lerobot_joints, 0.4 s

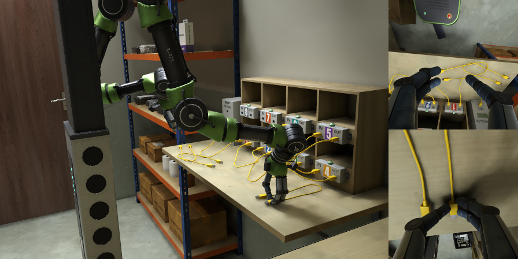R joints 19 8 71 33 -98 72, 441 -296 878, -14 -5 -99, 1 -100 5, 9, tips 0 -13 144, 12 13 146, -12 13 146. L joints -29 -34 136 -43 -107 -67, 281 211 1062, 25 -1 -97, 0 100 -1, 46, tips 0 32 146, 12 -31 147, -12 -31 146. Torso joints 833. Base. Camera -247 -1193 1402, 40 89 -23, 91 -42 -5
{"right_j1.pos": 18.8, "right_j2.pos": 7.7, "right_j3.pos": 70.7, "right_j4.pos": 32.5, "right_j5.pos": -98.0, "right_j6.pos": 72.5, "right_grip.pos": 7, "right_thumb_x.pos": 0.0, "right_thumb_y.pos": -12.9, "right_thumb_z.pos": 144.2, "right_index_x.pos": 11.5, "right_index_y.pos": 13.3, "right_index_z.pos": 146.3, "right_middle_x.pos": -11.5, "right_middle_y.pos": 13.3, "right_middle_z.pos": 146.2, "left_j1.pos": -28.8, "left_j2.pos": -34.1, "left_j3.pos": 136.2, "left_j4.pos": -43.0, "left_j5.pos": -106.9, "left_j6.pos": -67.1, "left_grip.pos": 36, "left_thumb_x.pos": 0.0, "left_thumb_y.pos": 32.1, "left_thumb_z.pos": 145.5, "left_index_x.pos": 11.5, "left_index_y.pos": -31.0, "left_index_z.pos": 146.7, "left_middle_x.pos": -11.5, "left_middle_y.pos": -31.0, "left_middle_z.pos": 146.3, "t1.pos": 832.9, "forward.pos": 0.0, "left.pos": 0.0, "turn_left.pos": 0.0}

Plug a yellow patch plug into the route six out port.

{"right_j1.pos": 19.5, "right_j2.pos": -4.3, "right_j3.pos": 91.1, "right_j4.pos": 30.8, "right_j5.pos": -100.9, "right_j6.pos": 64.0, "right_grip.pos": 0, "right_thumb_x.pos": 0.0, "right_thumb_y.pos": 10.1, "right_thumb_z.pos": 132.2, "right_index_x.pos": 11.5, "right_index_y.pos": -7.7, "right_index_z.pos": 136.8, "right_middle_x.pos": -11.5, "right_middle_y.pos": -6.7, "right_middle_z.pos": 136.7, "left_j1.pos": -28.8, "left_j2.pos": -34.3, "left_j3.pos": 136.4, "left_j4.pos": -42.9, "left_j5.pos": -106.8, "left_j6.pos": -67.0, "left_grip.pos": 37, "left_thumb_x.pos": 0.0, "left_thumb_y.pos": 32.1, "left_thumb_z.pos": 145.6, "left_index_x.pos": 11.5, "left_index_y.pos": -31.3, "left_index_z.pos": 146.4, "left_middle_x.pos": -11.5, "left_middle_y.pos": -31.6, "left_middle_z.pos": 146.6, "t1.pos": 832.9, "forward.pos": 0.0, "left.pos": 0.0, "turn_left.pos": 0.0}
